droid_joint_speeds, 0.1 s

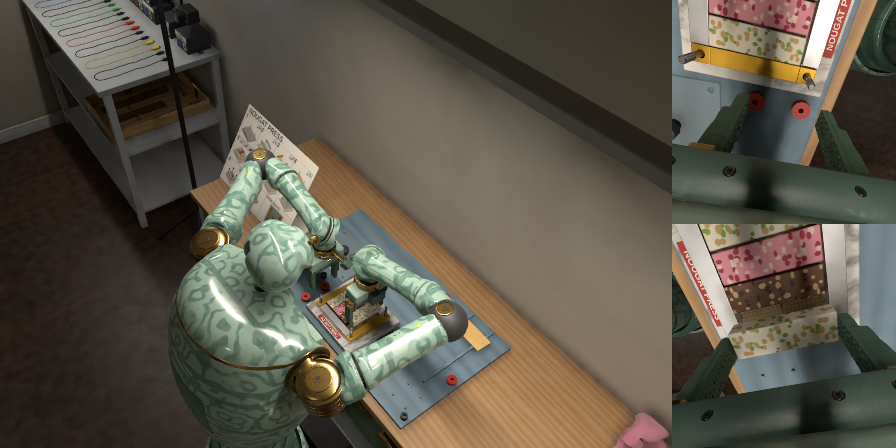R joints 112 15 -104 112 124 -90 31, 386 -15 965, 0 0 -100, 100 0 0, 98. L joints 111 39 -99 133 126 -99 32, 346 131 984, 0 0 -100, -100 2 0, 66. Torso joints 299. Base. Camera -317 -775 2354, 43 55 -71, 80 -59 2

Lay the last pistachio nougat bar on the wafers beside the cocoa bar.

[-0.10, -0.02, -0.06, -0.01, -0.15, 0.06, 0.01, 0.12, 0.00, 0.00, 0.00, 0.01, 0.00, 0.00, 0.00, 0.40, 0.000, 0.000, 0.000, 0.00]
